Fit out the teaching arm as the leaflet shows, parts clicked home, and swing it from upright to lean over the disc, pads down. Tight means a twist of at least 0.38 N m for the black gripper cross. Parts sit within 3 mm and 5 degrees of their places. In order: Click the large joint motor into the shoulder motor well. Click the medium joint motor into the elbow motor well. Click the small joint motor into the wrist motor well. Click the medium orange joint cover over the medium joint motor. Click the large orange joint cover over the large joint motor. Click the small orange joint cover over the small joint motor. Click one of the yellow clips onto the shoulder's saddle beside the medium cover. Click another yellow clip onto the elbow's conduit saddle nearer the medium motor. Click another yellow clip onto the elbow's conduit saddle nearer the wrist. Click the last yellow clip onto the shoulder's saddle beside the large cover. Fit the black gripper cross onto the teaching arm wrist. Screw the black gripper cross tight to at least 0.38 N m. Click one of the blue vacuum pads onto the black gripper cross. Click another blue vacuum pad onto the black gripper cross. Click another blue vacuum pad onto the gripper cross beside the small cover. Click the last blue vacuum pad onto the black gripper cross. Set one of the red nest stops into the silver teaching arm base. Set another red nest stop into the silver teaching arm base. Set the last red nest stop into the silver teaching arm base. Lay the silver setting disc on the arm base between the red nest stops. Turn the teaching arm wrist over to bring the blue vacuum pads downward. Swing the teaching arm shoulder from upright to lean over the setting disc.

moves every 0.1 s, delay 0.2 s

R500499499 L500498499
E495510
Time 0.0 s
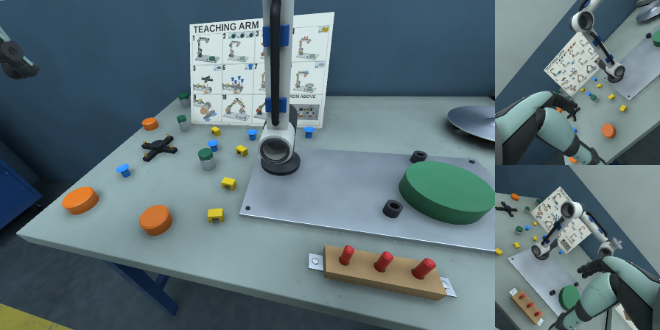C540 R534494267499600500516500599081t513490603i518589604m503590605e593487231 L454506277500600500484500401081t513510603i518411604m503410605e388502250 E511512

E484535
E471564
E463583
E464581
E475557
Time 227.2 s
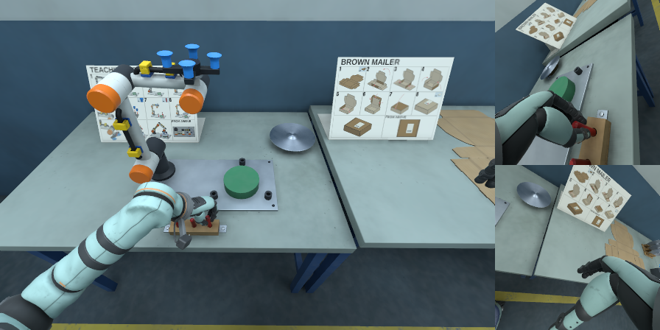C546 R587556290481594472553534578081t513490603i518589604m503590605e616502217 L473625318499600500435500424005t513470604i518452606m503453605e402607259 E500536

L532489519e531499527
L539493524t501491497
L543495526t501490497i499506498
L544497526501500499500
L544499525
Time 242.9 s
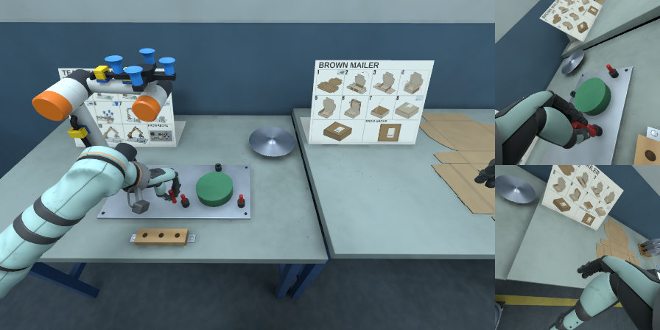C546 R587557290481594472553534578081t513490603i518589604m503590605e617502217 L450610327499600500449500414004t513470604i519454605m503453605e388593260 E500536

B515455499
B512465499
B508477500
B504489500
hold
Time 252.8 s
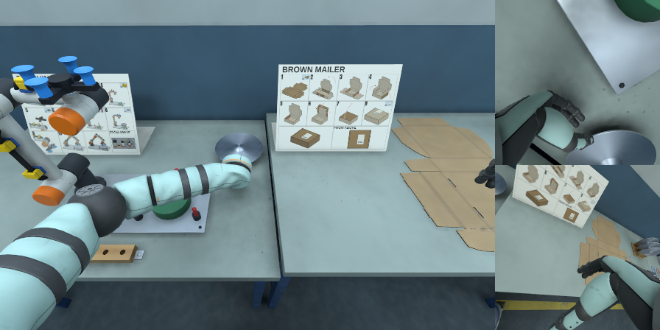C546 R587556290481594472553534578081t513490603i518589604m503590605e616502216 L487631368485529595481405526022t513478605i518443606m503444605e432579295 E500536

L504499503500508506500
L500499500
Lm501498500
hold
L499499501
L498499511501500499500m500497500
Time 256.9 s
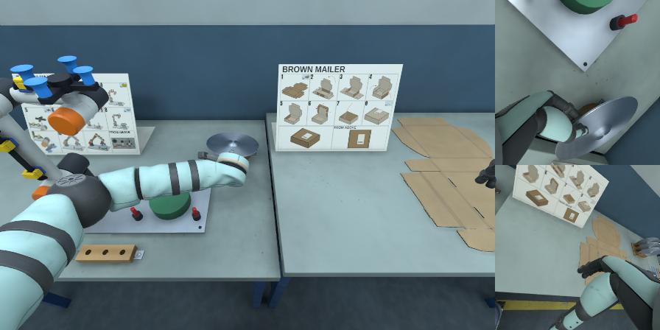C546 R587556290481594472553534578081t513490603i518589604m503590605e616502216 L485614370501506600503400506000t513464604i518456605m505454604e427573296 E500536

Lt507462473
hold
hold
L499497499
hold
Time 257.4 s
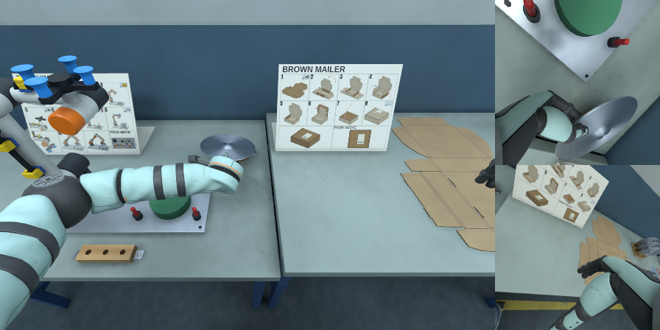C546 R587556290481594472553534578081t513490603i518589604m503590605e616502216 L483611363501506600504400506000t513464604i518456605m505454604e420572295 E500536

B498503500
B493513500
B487526500
B482538501
B477546501
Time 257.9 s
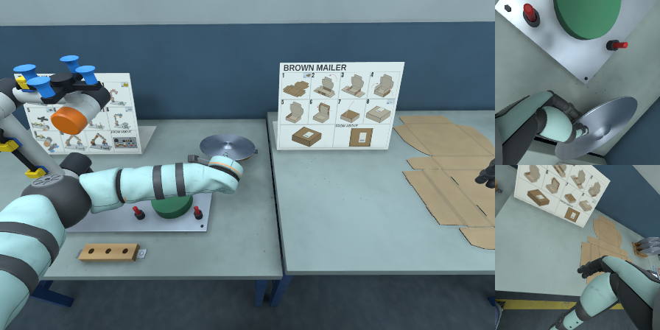C546 R586557289480594472553534577081t513490603i518589604m503590605e615502216 L481611363500506600504400506000t513464604i518456605m505454604e419571294 E500536

L496498497501500500500 B475548501
B477546501
B480540501
B485529501
B492516500
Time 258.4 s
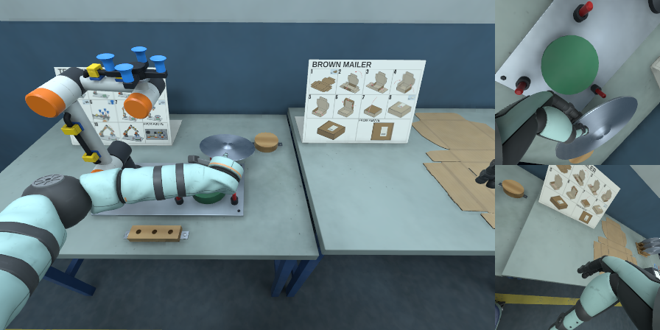C546 R587556290481594472553533578081t513490603i518589604m503590605e620502218 L483610364501505600504400505000t513464604i518456605m505454604e424572297 E500536

hold
hold
L503498500
hold
Lt508462473
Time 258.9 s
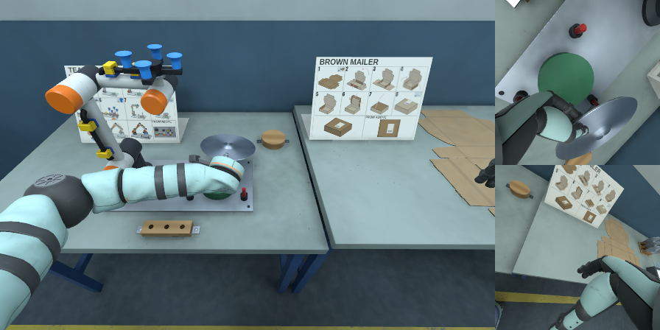C546 R587557290481594472553534578081t513490603i518589604m503590605e616502216 L483611363500506600504400506000t513464604i518456605m505454604e420572295 E500536

hold
hold
hold
hold
hold
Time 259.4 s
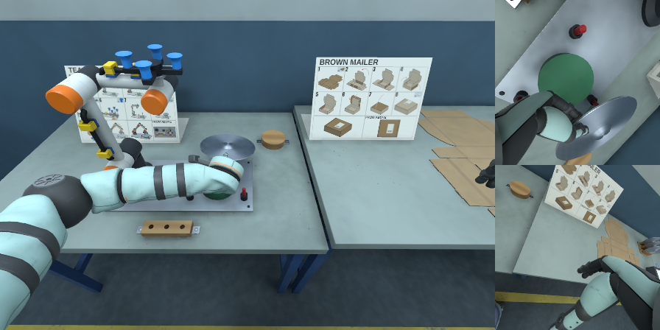C546 R587556290481594472553534578081t513490603i518589604m503590605e616502216 L483611363500506600504400506000t514464604i518456605m505454604e420572295 E500536

L493495481
L486492463501500499500
L484494455502500498500
L485498455503500497500
L488503462
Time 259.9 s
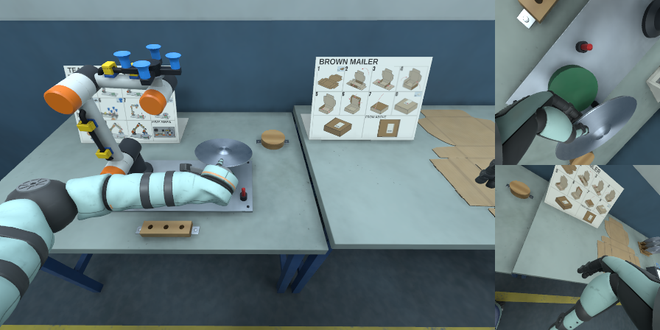C546 R587556290481594472553534578081t513490603i518589604m503590605e616502216 L479609353501505600503400505000t514464604i518456605m505454604e415572293 E500536

L491506472502500498500
L495503485
L498500494
hold
hold
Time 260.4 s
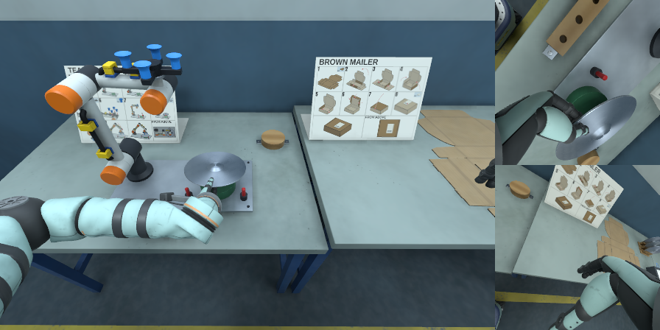C546 R587556290481594472553534578081t513490603i518589604m503590605e616502216 L474611338501503600500400503000t514464604i518456605m505454604e406577287 E500536

L499502499500499500500
L499507499
L499510499
L499510499
L499510499
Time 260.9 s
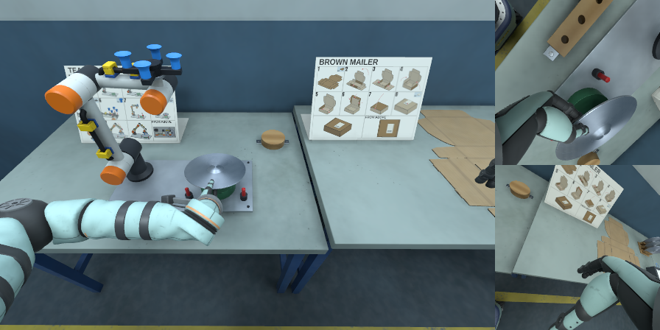C546 R587556290481594472553534578081t513490603i518589604m503590605e616502216 L474614338500503600500400503000t514464604i518456605m505454604e406578287 E500536

L500512499
L500513499
L499512498500500500500
L499511498499500500500
L500510499497500500500
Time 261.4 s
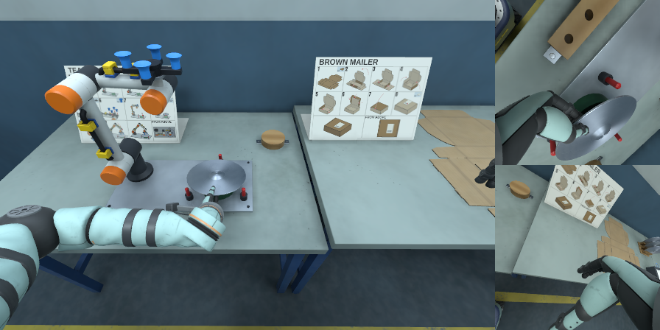C546 R587556290481594472553534578081t513490603i518589604m503590605e616502216 L474622338500503600500400503000t514464604i518456605m505454604e407581286 E500536

L499508499495500500500
L499506499493500500500
L500505499493500500500
L500503499494500500500
L499501499496500500500
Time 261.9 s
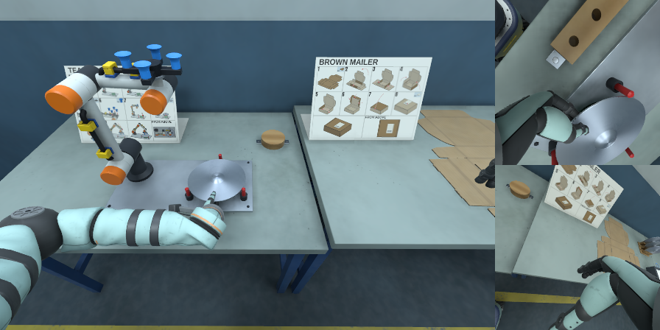C546 R587556290481594472553534578081t513490603i518589604m503590605e616502216 L474627338500512599500401512000t514464604i518455605m505455604e408582286 E500536

hold
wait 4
L499499500
hold
hold
Lt506470482i498520489m499511494
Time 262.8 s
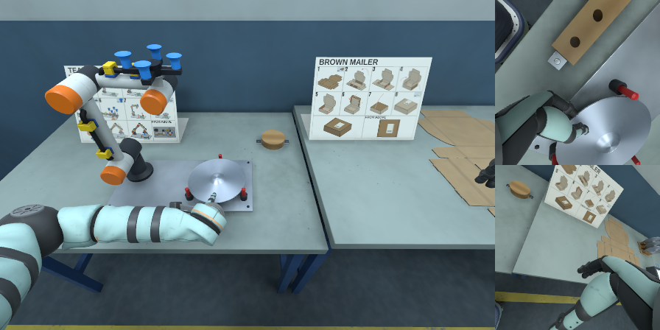C546 R587556290481594472553534578081t513490603i518589604m503590605e616502216 L474629338500517599500401517000t514464604i518455605m505454604e408582286 E500536

Lt502489496i499507497m499504499
Lt500501500i500499500m500499500
Lt500501500
Lt500501500i500499500m501498500
Lt500502500i500498500m501498500
L500499499t500506500i500495500m500494500
Lt500508500i500495500m499495500
Lt499505500i500497500m498498500
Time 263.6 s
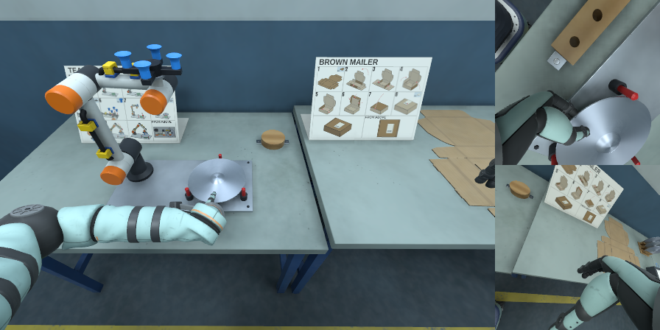C546 R587556290481594472553534578081t513490603i518589604m503590605e616502216 L474629338500517599500401517003t513467604i518452605m506451605e408581286 E500536

hold
hold
L499499499
L499500497
L499500494m499499500
L500499491
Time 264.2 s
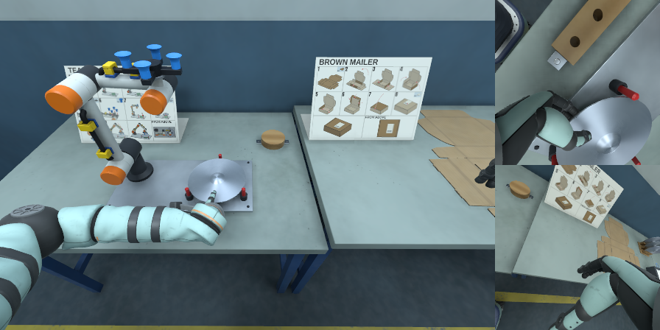C546 R587556290481594472553534578081t513490603i518589604m503590605e616502216 L474629338500517599500401517012t513473604i518448605m504448605e408582286 E500536

L499498487
L499497484
L499497484m501500500
L499495484
L500487485
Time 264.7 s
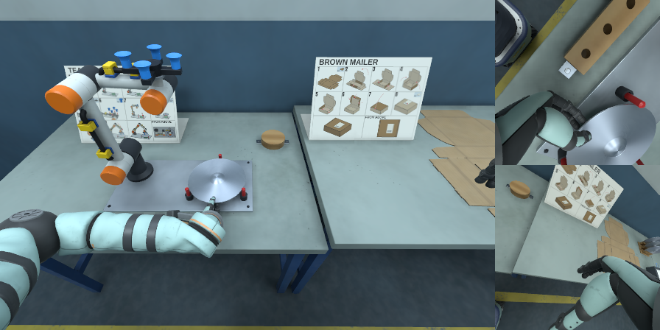C546 R587556290481594472553534578081t513490603i518589604m503590605e616502216 L474629332500517599500401517013t513473604i518448605m503447605e407583285 E500536

L500478487500500499500t500503500i500497500m500497500
L499470490500499493500t500509500i500491500m500492500
L498465494501498487500t500514500i500486500m500486500
L495465501502498484500t500517500i500483500m500483500
L493466507502499482500t500518500i500482500m500482500
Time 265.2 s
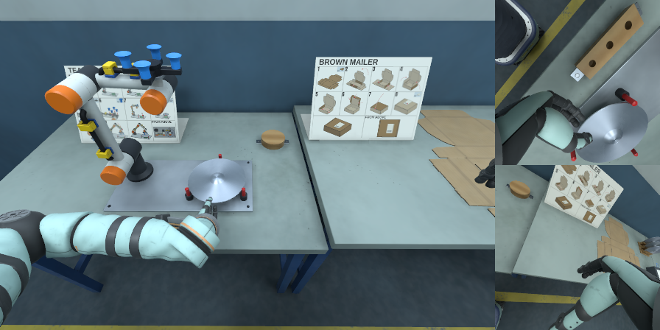C546 R587556290481594472553534578081t513490603i518589604m503590605e616502216 L474618325501517598492402517024t512478604i518442605m504442605e404582284 E500536

L491469511502499482500t500514500m500487500
L489472513502498482500
L487475514502498481500
L485476513503499481500
L483477511503499482500
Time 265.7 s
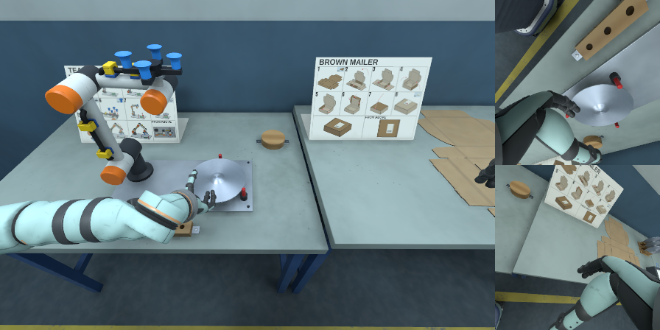C546 R587556290481594472553534578081t513490603i518589604m503590605e616502217 L470601330502514599459410514065t512499605i518422605m504422605e392572279 E500536

L483478510502499482500
L483479509502499482500
L483478507502499482500
L482477505502498482500
L483476503502498481500
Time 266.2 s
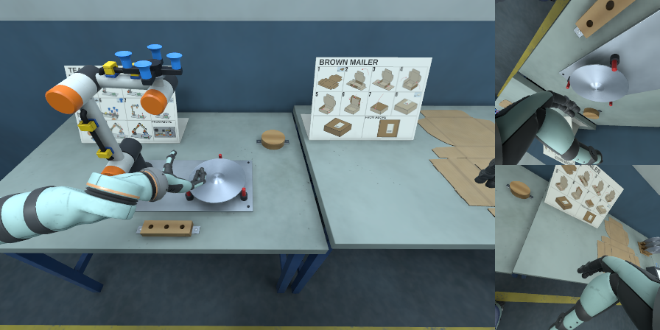C546 R587556290481594472553534578081t513490603i518589604m503590605e617502217 L461589337504509600430429509066t512500604i518422605m504421605e380565267 E500536

L485475501502499481500
L486473499502499482500
L488471498503498482500
L490469496503498482500
L492467495502498482500
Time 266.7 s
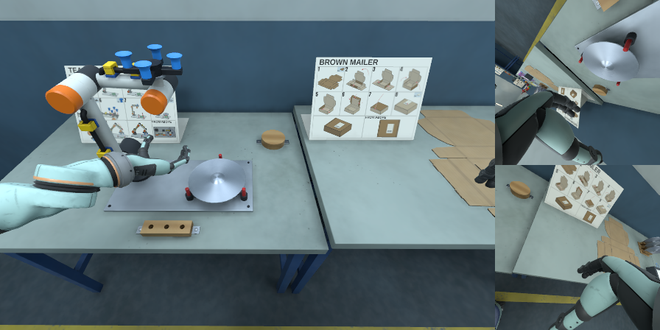C546 R587556290481594472553534578081t513490603i518589604m503590605e617502217 L452575338503505600409458505066t512500604i518422605m504421605e372560255 E500536

L496465496502498482500
L499467498502498484500
L501472500502499486500
L501483501
L501493500501499497500
